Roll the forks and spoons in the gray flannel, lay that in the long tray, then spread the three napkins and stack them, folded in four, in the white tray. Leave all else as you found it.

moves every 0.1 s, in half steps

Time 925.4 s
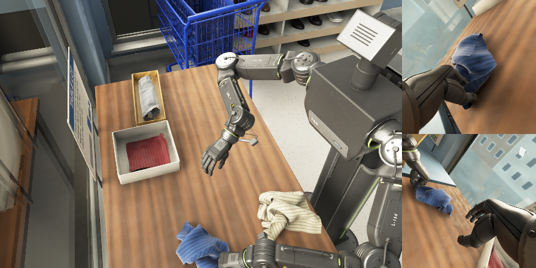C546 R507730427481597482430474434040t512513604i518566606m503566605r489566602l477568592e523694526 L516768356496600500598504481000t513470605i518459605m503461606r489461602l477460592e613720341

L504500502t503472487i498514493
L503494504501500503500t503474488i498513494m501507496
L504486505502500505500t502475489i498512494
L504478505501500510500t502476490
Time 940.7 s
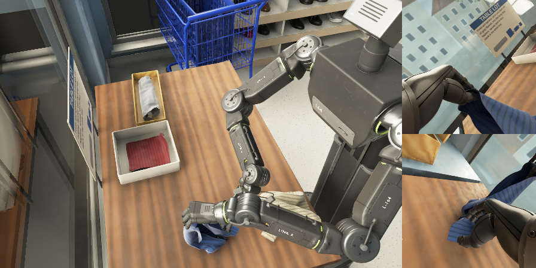C546 R521758389495600495427493432042t512512604i518567606m503567605r489567602l476569592e529703482 L485719374450587506586550489000t514470605i519460605m504461606r489461602l477460592e598706351

R502522501
R502528501
R502532501e507506492
R502532501
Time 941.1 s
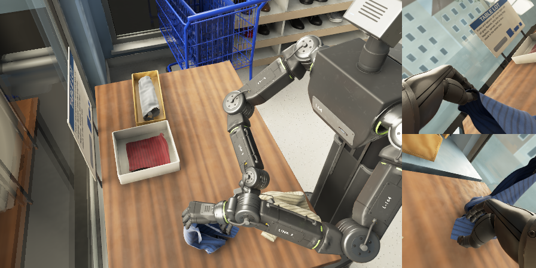C546 R522762389495600495427493432042t512512604i518567606m503567605r489567602l476569592e531704481 L485719374450587506586550489000t514470605i519460605m504461606r489461602l477460592e598706351

R502532501
R499528502
R499522502
R499514502
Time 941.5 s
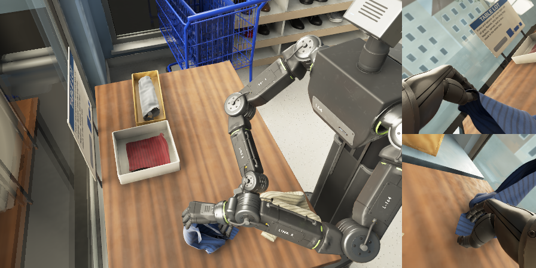C546 R521767389495600495427493432042t512512604i518567606m503567605r489567602l476569592e532706480 L485719374450587506586550489000t514470605i519460605m504461606r489461602l477460592e598706351

R502506501
hold
hold
hold
Rt501505501i500495500m500495500r500495500l500496500
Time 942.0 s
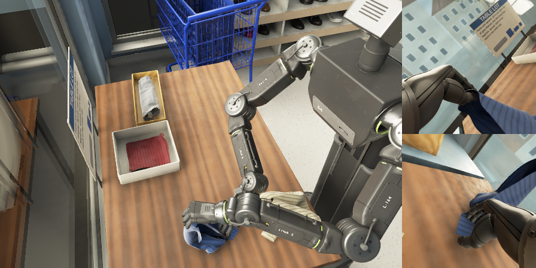C546 R521768389495600495427494432042t512512604i518567606m503567605r489567602l476569592e532706480 L485719375450587506586550489000t514470605i519460605m504461606r489461602l477460592e598706351

hold
Ri500494500m500495500r500495500l500496500
Rt501505500i500494500m500495500r500494500l500496500
Rt501505500i500494500m500495500r500494500l500496500
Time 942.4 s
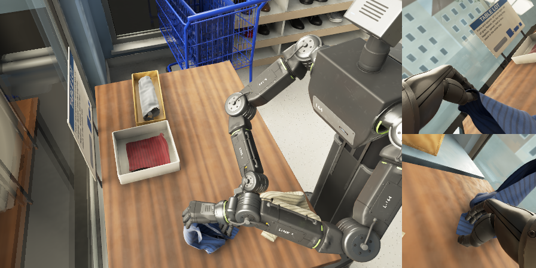C546 R522768389496600496427494432034t512514605i518560606m503561605r489560602l476564592e532706480 L486718375450587506586550489000t514470605i519460605m504461606r489461602l477460592e598706351

Rt501506500i500494500m500495500r500494500l500496500
Ri500494500m500495500r500494500l501495500
Rt501507500i500494500m500495500r500494500l501495500
Rt501508500i500494500m500495500r500494500l500495500
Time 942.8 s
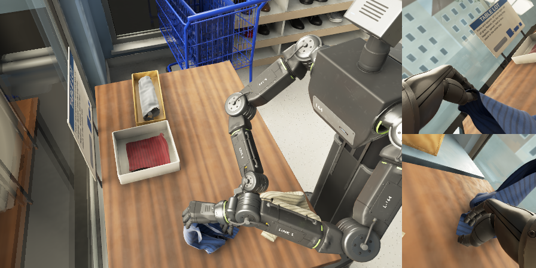C546 R522768389496600496427494432027t512514605i518553606m503554605r489553603l477558592e532706480 L485718375450587506586550489000t514470605i519460605m504461606r489461602l477460592e598706351

Rt501509500i500494500m500495500r500494500l500495500
Rt501510500i500494500m500495500r500494500l500495500
Rt501512499i500493500m500495500r500494500l500494500
Rt501513499i500493499m500494500r500494499l500494500
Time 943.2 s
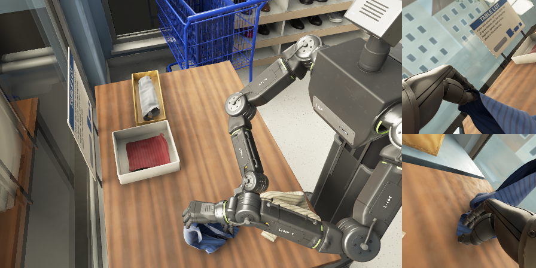C546 R522768389496600496427494432019t511515606i518546606m503548606r489545603l477552592e532706480 L486718375450587506586550489000t514470605i519460605m504461606r489461602l477460592e598706351

Rt501514499i499496499m500494500r501497499l500494500
Rt501513499m500495500r501498500l500494500
Rt501512499i500497499m500494500r500496500l500494500
Rt501512499i500497499m500495500r500496500l500494500
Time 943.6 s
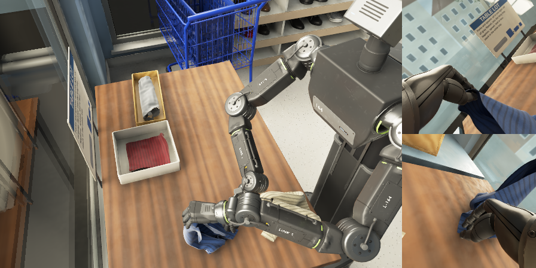C546 R522768389496600496427494432004t512524606i517541605m503542606r490541602l476544592e532706480 L485718375450587506586550489000t514470605i519460605m504461606r489461602l477460592e598706351

Rt501511499
Rt501511499
Rt501511499
Rt501512499
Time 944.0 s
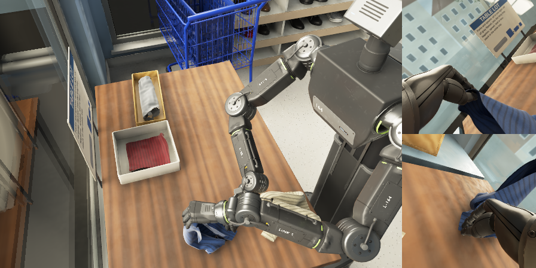C546 R522768389495600495427493432000t512530606i518539604m503538606r490538602l476540592e532706480 L485718375450587506586550489000t514470605i519460605m504461606r489461602l477460592e598706351

Rt501511497m500498499
Rt502521492i499494497m501496497
Rt504530487i498488495m501493496
Rt505535483i498484492m501491495
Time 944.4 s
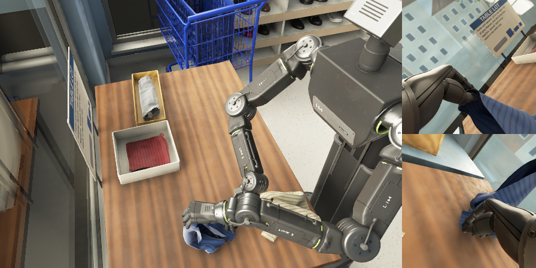C546 R522768389495600495427493432000t512536605i518541605m504538605r490538602l476540592e532706480 L485719375450587506586550489000t514470605i519460605m504461606r489461602l477460592e598706351

hold
Rt504530484
hold
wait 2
R501500503501502498500
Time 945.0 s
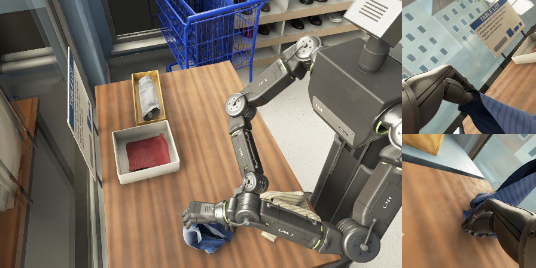C546 R521768389495600495427493432000t511540604i518540605m504537605r490538602l476540592e532706480 L485719374450587506586550489000t514470605i519460605m504461606r489461602l477460592e598706351

R501496503504502497500
R499488502505504496500
R498480499506506494500m501492495
R498474499507508492500
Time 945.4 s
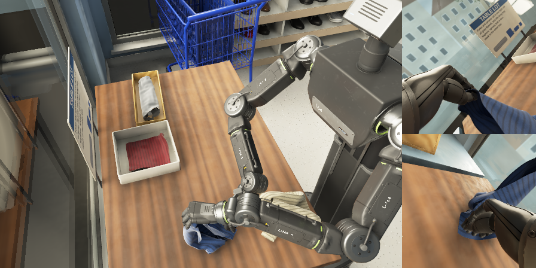C546 R521766389498600498425497434000t511540604i518540605m503538605r490538602l476540592e532705479 L485719374450587506586550489000t514470605i519460605m504461606r489461602l477460592e598706351

R500474500507508492500
R500478500506506494500
R500482500503506495500t501497500i500502500m500504500r500504500l500503500
Rl500504500
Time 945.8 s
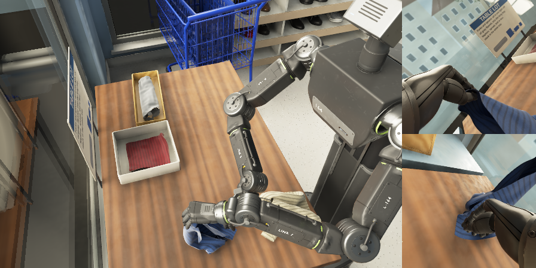C546 R521763389501600501422502437000t511538604i518542605m503540605r490540602l477541592e531704478 L485719374450587506586550489000t514470605i519460605m504461606r489461602l477460592e598706351

R500494500i499501500
Rt503516493i498490496m501497498
Rt504525488i498485494m501494497
Rt504524488
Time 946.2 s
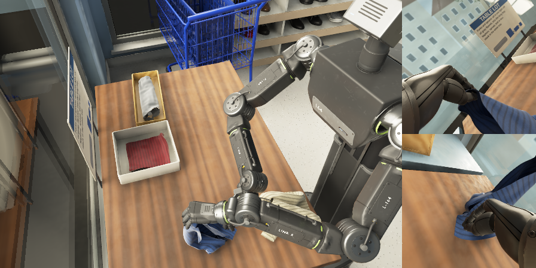C546 R521763389502600501422502438000t511541603i517543606m504541605r490542602l476544592e531703478 L485719374450587506586550489000t514470605i519460605m504461606r489461602l477460592e598706351

Rt503517492i499488495m500495498
Rt503507497i500493497m500497499
Rt503506498i500495498m500498499
Rt503509496i499493497m501497498
Rt503512495i498491497m501496498
Rt503513494i498490496
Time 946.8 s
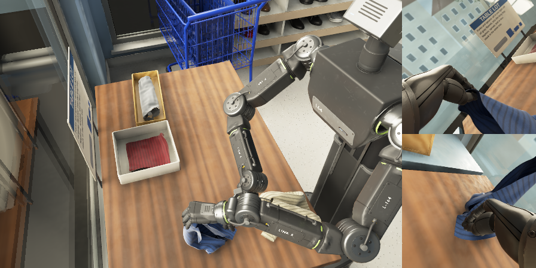C546 R521763389502600501422502438000t512541603i518543606m504541605r490542602l476544592e531704478 L485719374450587506586550489000t514470605i519460605m504461606r489461602l477460592e598706351

Rt503514494m500496498
Rt503511495i499491496
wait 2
Rt503514494i498490496
Rt504515492i498489495m501495497
Rt503514493
Rt504513494i500490496m501496498
Rt505519490i500487494m501494496
Rt505520490i499486494
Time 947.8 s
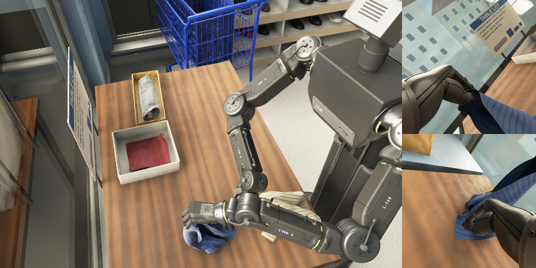C546 R521763389502600501422502438000t510542603i516542605m504542605r490542602l476544592e531704478 L485719374450587506586550489000t514470605i519460605m504461606r489461602l477460592e598706351

hold
Rt505521489i500486493m500492496
Rt504516492i499489495m500493497
Rt504513494i499491496m501494498
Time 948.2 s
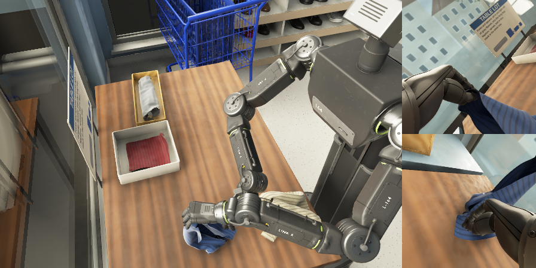C546 R521763389502600501422502438000t511543602i518541605m502542605r490542602l476544592e531704478 L485719374450587506586550489000t514470605i519460605m504461606r489461602l477460592e598706351

hold
Rt503512494i498492496
Rt503510495i498493497m500496498r500501500
Rt502499499i499501500m499504499r499507501l499506501
R498498499500502500500t502482502i500513502m500513501r499515501l499513501
